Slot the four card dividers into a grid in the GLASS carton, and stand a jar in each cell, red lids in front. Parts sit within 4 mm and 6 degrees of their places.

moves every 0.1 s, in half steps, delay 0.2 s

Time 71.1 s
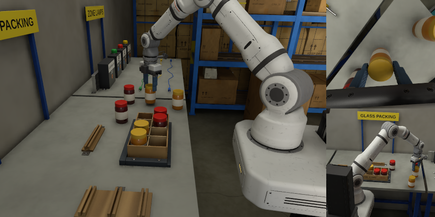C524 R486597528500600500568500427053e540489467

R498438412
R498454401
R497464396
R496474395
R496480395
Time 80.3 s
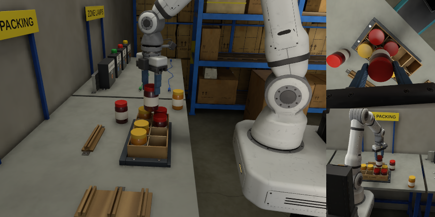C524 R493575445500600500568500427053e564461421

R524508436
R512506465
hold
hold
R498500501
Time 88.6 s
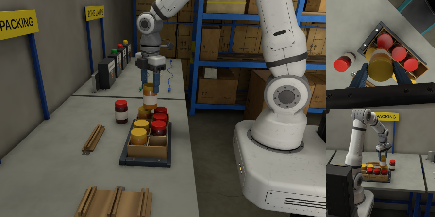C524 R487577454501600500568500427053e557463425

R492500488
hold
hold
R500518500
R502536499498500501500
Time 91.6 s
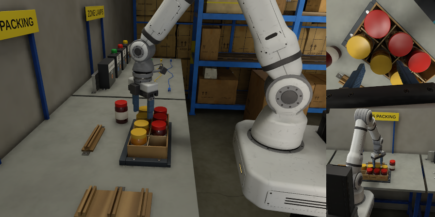C524 R483594449500600500568500427076e545469428

R436500582
R433502585
R433502585
R435502580
R447506567
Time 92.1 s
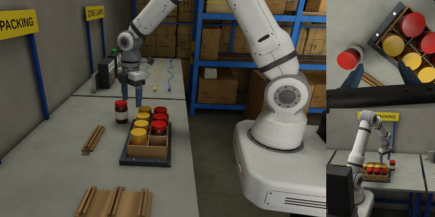C524 R468592467500600499568499427076e534478438

R463508548
R481504527
hold
hold
hold
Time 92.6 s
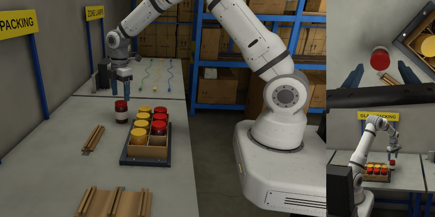C524 R458593480500600499568499427076e528485444

R500520500
R502540499
R502552499
R502546499500500500466
R500530500
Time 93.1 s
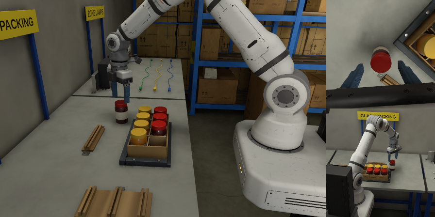C524 R458599480500600500568500427076e526487445

R500514500
hold
hold
hold
hold
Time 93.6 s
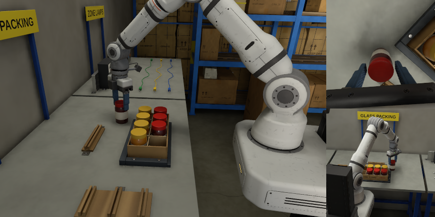C524 R458604480500600500568500427054e524489446

hold
hold
R502472499
R503444495
R510416484
R519406470
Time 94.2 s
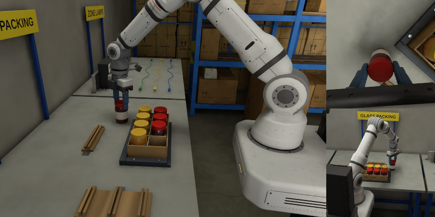C524 R458601480500600500568500427053e526486445

R530410453
R541424435
R548444421
R554458413
R556474409
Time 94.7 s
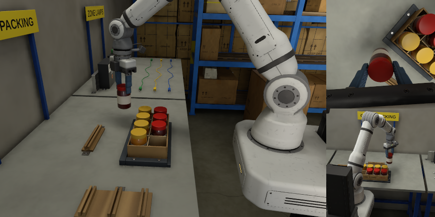C524 R465580469500600500568500427053e540473434

R558484408
R558494408
R558498408
R559500406
R558500405
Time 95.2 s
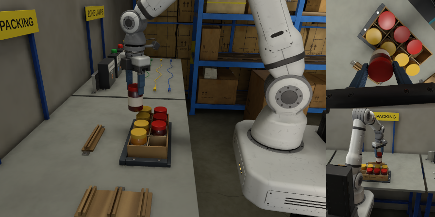C524 R480575445500600500568500427053e555463422

R556500406
R555502410
R546504425
R535506446
R518504471
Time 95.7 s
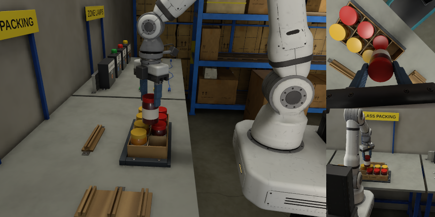C524 R494576422500600500568500427053e568459414

R506502489
hold
hold
R501516502
R504536502
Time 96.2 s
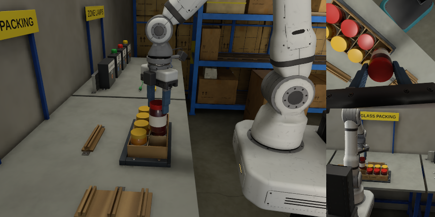C524 R498577416500600500568500427053e570459413

R501548502
R501544502
R500538500
R502536499
R502544499
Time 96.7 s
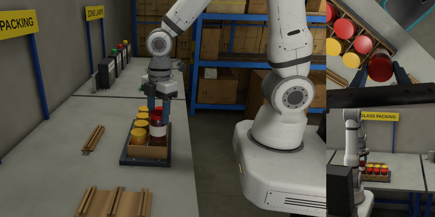C524 R498587417500600500568500427053e562461414

R500552500
R498552501
R500546500
R503532500
R501518502
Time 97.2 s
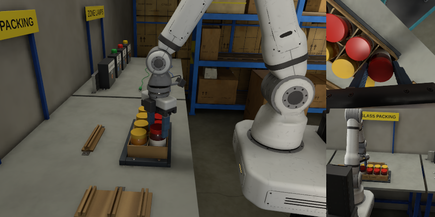C524 R498600417500600500568500427053e551465414

R500506500
hold
hold
hold
R500500500
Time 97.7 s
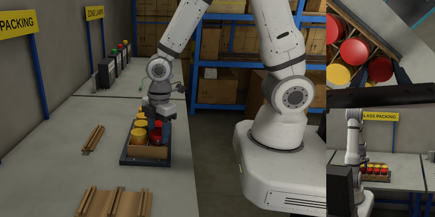C524 R498603417500600500568500427053e549466414

R500502500498500501510
R500502500498500501509
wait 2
R500498500
R501480502
R501456502
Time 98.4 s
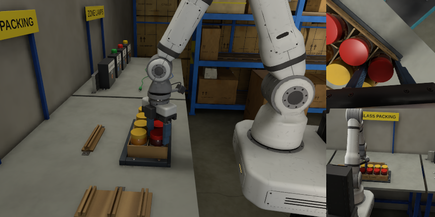C524 R498603417500600499568500427062e548466414

R501432502
R503418503502500499514
R509416508
R516424512500500500500
R521448519
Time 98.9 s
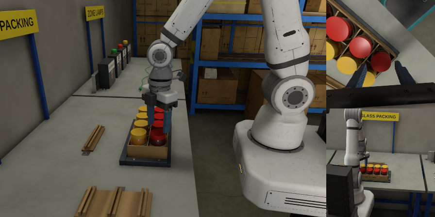C524 R499589417500600500568500427068e563460414

R521472521
R515492514
hold
hold
hold
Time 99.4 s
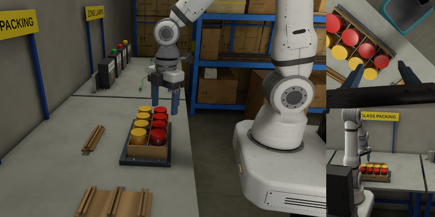C524 R503579421500600499568500427076e572458414

hold
hold
hold
hold
hold
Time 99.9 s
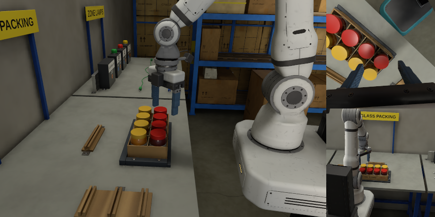C524 R503579421500600499568500427076e572458414

hold
hold
hold
hold
hold
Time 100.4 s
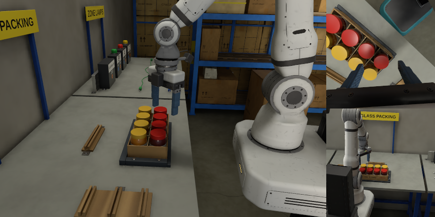C524 R503579421500600499568500427076e572458414

done
